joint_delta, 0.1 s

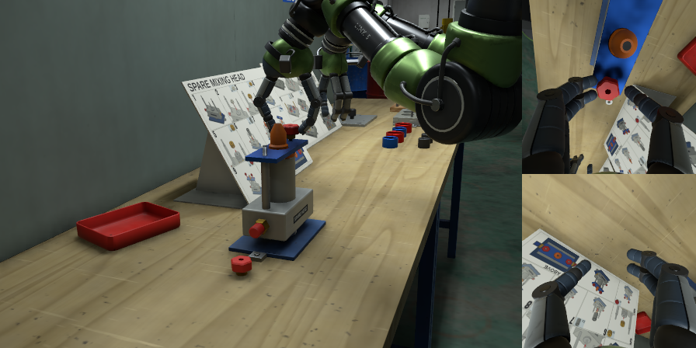R joints -11 16 99 -24 -83 -144, 601 -168 174, -1 0 -100, -87 49 1, 51, tips 0 -35 145, 12 33 147, -12 33 147. L joints -21 6 116 -29 -94 -139, 502 117 197, -1 -1 -100, 87 49 -1, 39, tips 0 31 146, 12 -25 146, -12 -24 147. Torso joints 719. Base. Camera -89 862 365, 64 -72 -26, -75 -66 -3

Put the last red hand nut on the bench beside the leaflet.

R500500500500500500501t500500500i500500500m500500500 L501500498502501498491t500495500i500504500m500505500 B500500500
